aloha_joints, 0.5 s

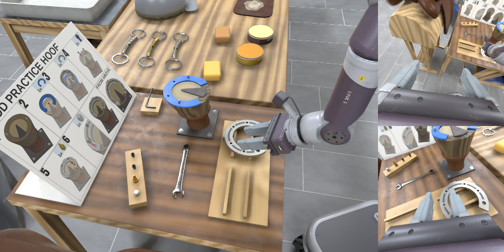R joints -18 67 26 86 -118 54 -2, 518 -211 88, 59 -56 -58, -68 -73 1, 38. L joints 28 -9 53 133 128 46 3, 358 203 297, 69 -28 -67, -37 -93 0, 94. Torso joints 865. Base. Camera 776 242 699, -16 -66 -74, -96 29 -5
[0.489, -0.149, 0.918, 2.318, 2.230, 0.806, 0.059, 1.00, -0.306, 1.163, 0.461, 1.505, -2.068, 0.949, -0.030, 0.40, 0.865, 0.000, 0.000, 0.000]

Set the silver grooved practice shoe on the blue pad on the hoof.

[0.489, -0.149, 0.918, 2.318, 2.229, 0.807, 0.058, 1.00, -0.281, 1.327, 0.434, 1.346, -2.074, 0.944, -0.047, 0.40, 0.865, 0.000, 0.000, 0.000]
